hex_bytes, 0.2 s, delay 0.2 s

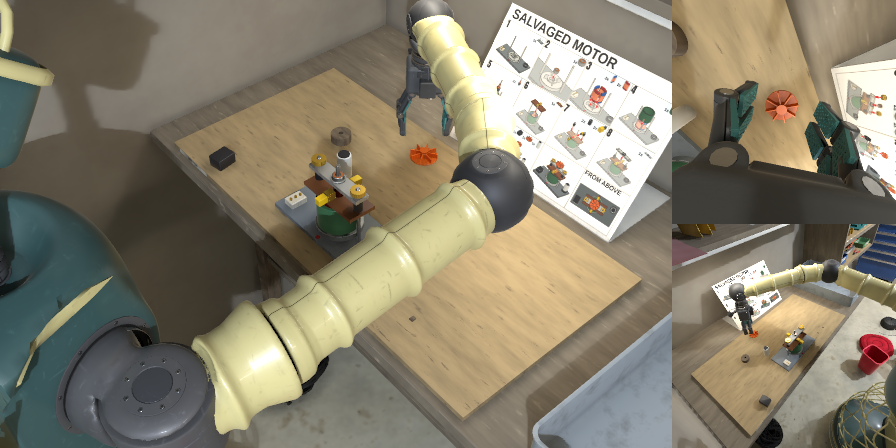R 150 984 1292, 0 100 -1, 100 0 -5, 74. Base. Camera 1068, -2 70 71, 100 3 0

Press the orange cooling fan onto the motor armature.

7B78038668077FA78D57D800800800
